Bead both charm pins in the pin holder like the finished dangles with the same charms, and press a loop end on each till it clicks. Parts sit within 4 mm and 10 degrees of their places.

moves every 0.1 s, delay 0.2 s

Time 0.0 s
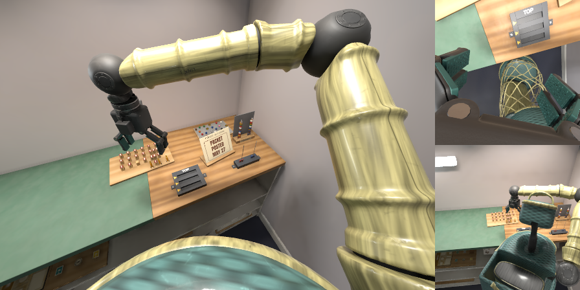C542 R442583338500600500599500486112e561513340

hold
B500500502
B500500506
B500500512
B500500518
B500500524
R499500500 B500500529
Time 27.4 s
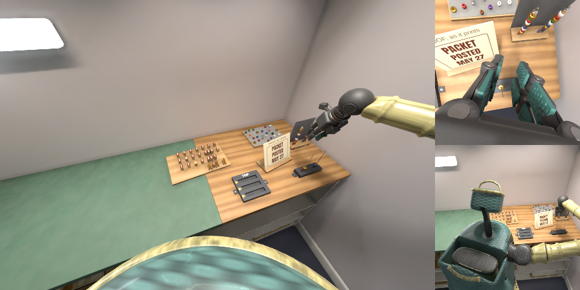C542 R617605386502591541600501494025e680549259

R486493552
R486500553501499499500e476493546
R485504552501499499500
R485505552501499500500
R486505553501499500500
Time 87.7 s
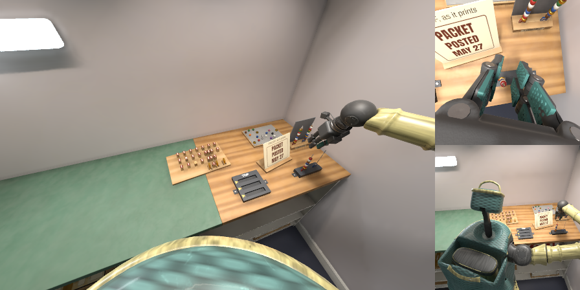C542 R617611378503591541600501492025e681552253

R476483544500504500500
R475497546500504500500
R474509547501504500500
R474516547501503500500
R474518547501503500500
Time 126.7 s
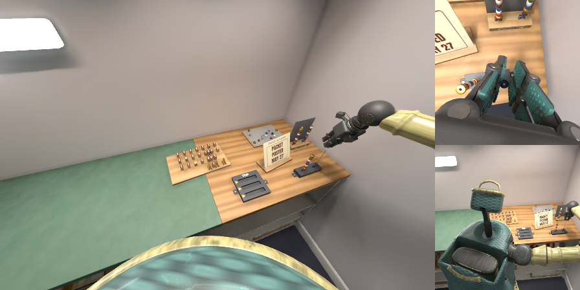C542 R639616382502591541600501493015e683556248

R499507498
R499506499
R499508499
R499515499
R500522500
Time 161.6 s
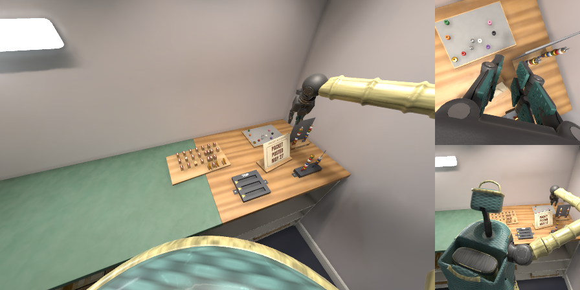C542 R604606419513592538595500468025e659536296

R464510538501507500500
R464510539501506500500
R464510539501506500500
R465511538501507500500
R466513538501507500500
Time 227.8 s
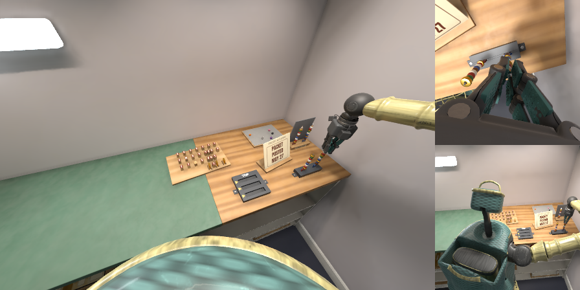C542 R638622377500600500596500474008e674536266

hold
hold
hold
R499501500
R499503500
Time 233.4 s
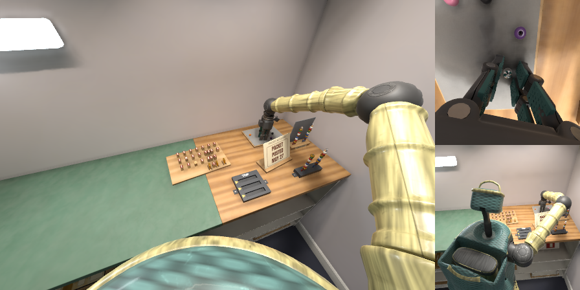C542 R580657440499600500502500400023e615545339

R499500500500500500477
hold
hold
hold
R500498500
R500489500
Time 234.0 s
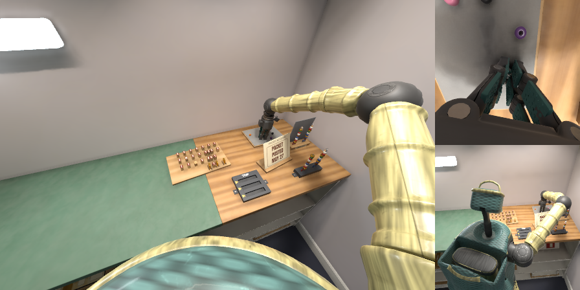C542 R580657441499600500502500400008e615545339

R500478500500499499500
R499464499500494499500
R499455499499488500500e503478491
R500450500499485500500
R500451500499483500500
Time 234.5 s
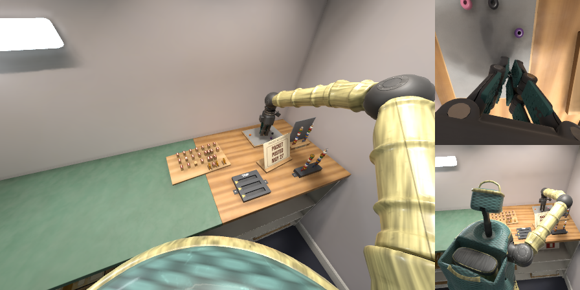C542 R580645440500600501508501400008e615540337

R501452498500482500500
R503454496500482500500
R506459490500482500500
R509466485499482500500
R513474479499482500500e519484480
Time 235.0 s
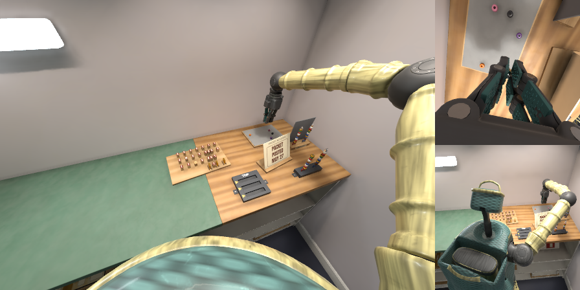C542 R581619439500600500540500408008e619529331

R516479474500482500500
R519485469500483500500
R521489466499483500500
R522491464499482500500
R523491463499482500500
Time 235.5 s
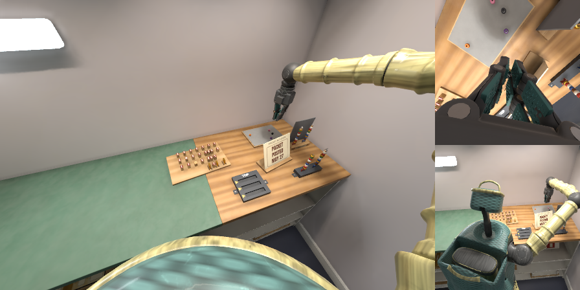C542 R589608426500600501568501426008e631522318

R523491462499482500500
R523491462499482500500
R523493462499482500500
R523494463499482500500
R522500464499482500500
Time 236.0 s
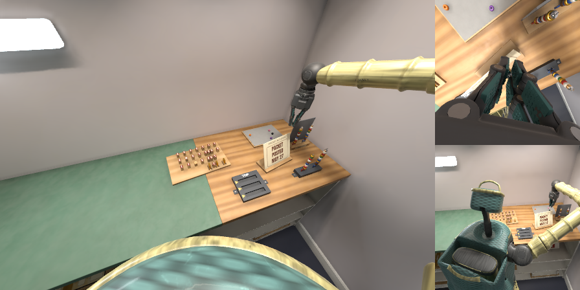C542 R601603405500600501588501453008e649520300

R521506466499482500500
R520515467499482500500
R518519469499483500500
R516521473500485500500
R513520478500487500500
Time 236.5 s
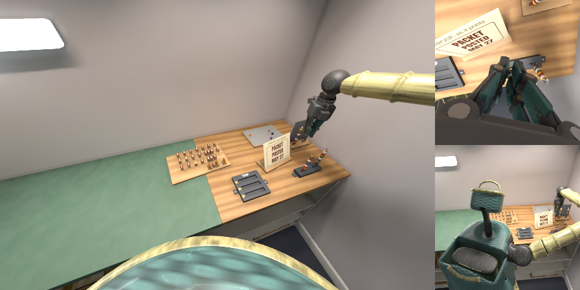C542 R613606386500600500599500486008e663526281

R509516484499490500500
R505511490499493499500
R502505495
R500501498500499500500
hold
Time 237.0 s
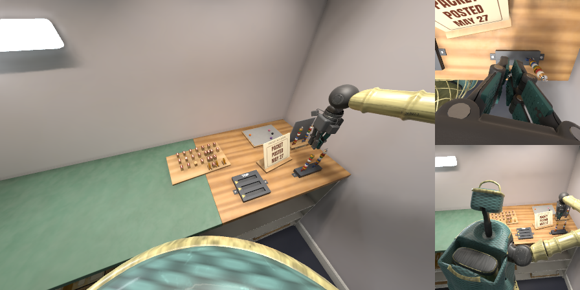C542 R619615377500600500600500505008e670533272

hold
R500502495
R500506490
R500508487
R501508488
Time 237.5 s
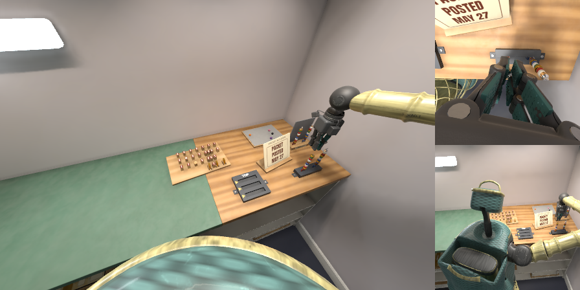C542 R619616375500600500600500506008e671533271

R500508492
R500507496
R499504498
R499501499
hold
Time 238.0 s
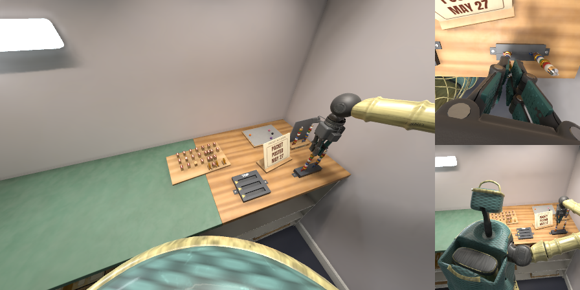C542 R619620371500600500600500506008e673536267

hold
R499500500
R499501500
R499502499
R499503499
R499504500
R499505500
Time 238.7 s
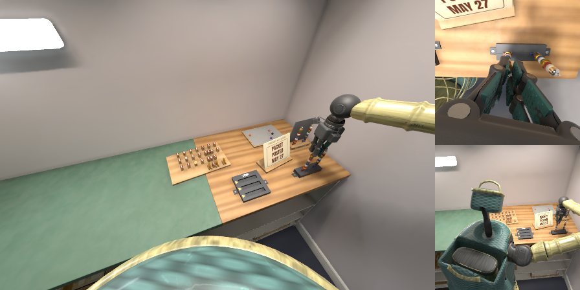C542 R619621371500600500600500506008e674536267

R500506500
R500508500
R500511499
R500512499
hold
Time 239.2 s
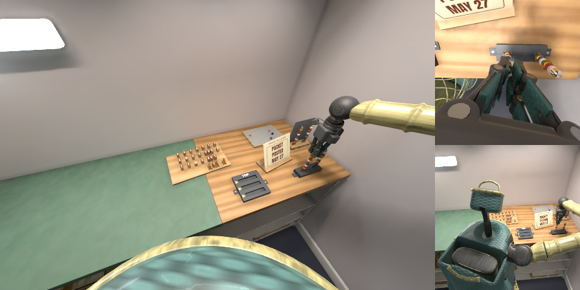C542 R619623371500600500600500506008e674537268

hold
R500505500
R500500500
R500497500
R500494500
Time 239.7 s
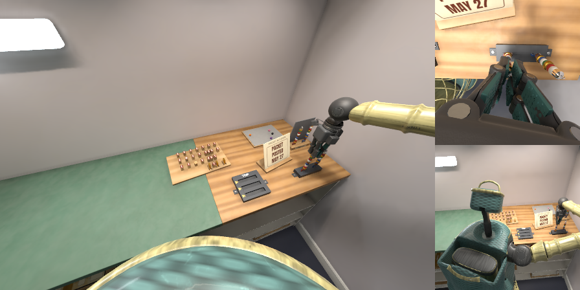C542 R619623371500600500600500506008e674537268

hold
R499497499
hold
hold
hold
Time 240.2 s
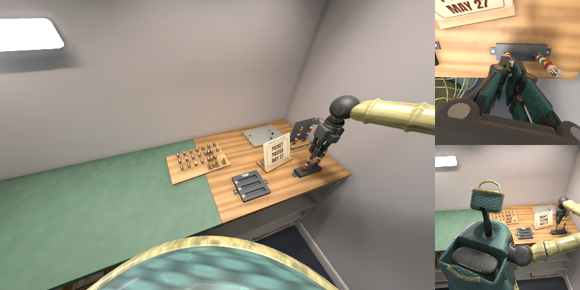C542 R619622371500600500600500506008e674536267

R499501500
R499503500
R499503500
hold
R499500500
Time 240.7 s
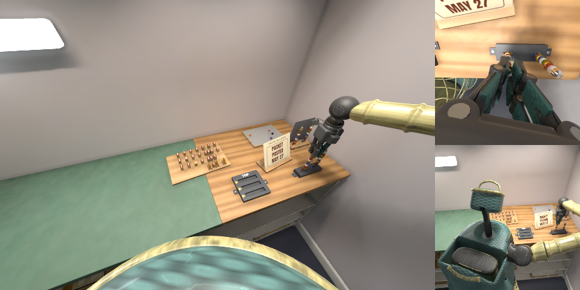C542 R619623371500600500600500506008e674537268

hold
hold
R500500500500500500537
hold
hold
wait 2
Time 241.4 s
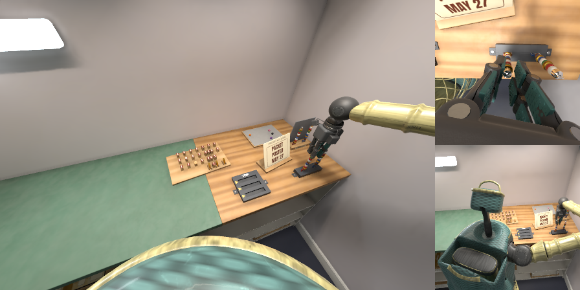C542 R619623371500600500600500506029e674537268

hold
R499494500
R499485500
R498475498501500500500
R497467496502501500500
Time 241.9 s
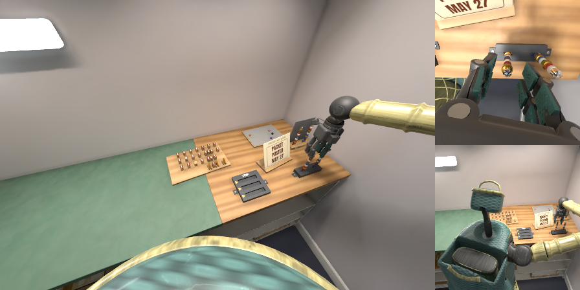C542 R619622371500600500600500506045e673537268

R496464491506502500500
R494466485511503500500
R493468480515504500500
R492469478516505500500
R491471480516505500500
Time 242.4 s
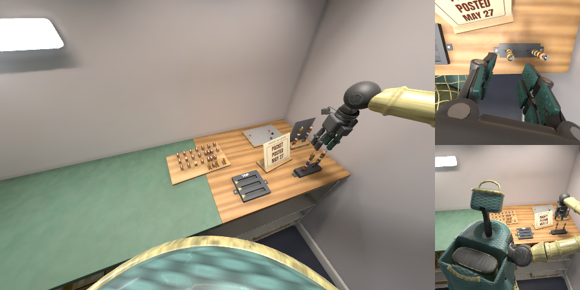C542 R617605366500599512600500502045e676535257

R491473482515505500500
R493478484512504500500
R495484488508502500500
R497491494504501500500
R498496498
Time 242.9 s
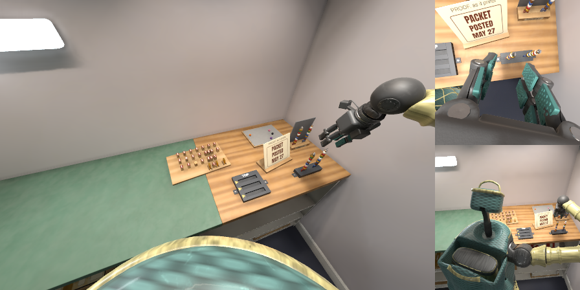C542 R614590356502592538600500494045e682543238

hold
R499500500500500500500
hold
hold
hold
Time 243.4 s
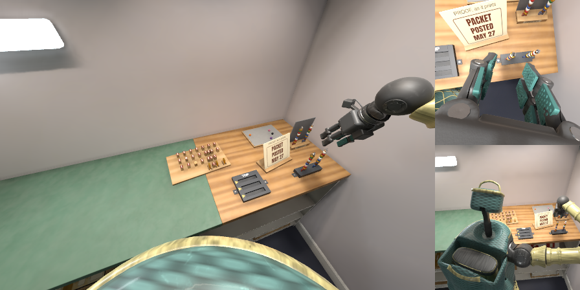C542 R613589355503591541600500493045e683545235

hold
hold
hold
hold
hold
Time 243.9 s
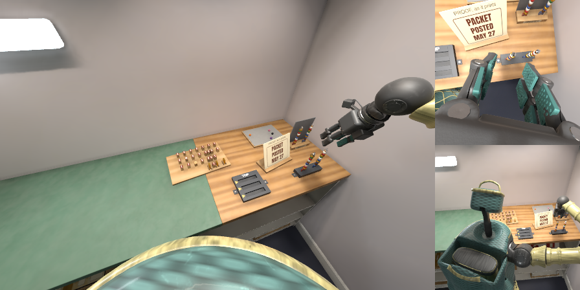C542 R613589355503591541600500493045e683545235

done
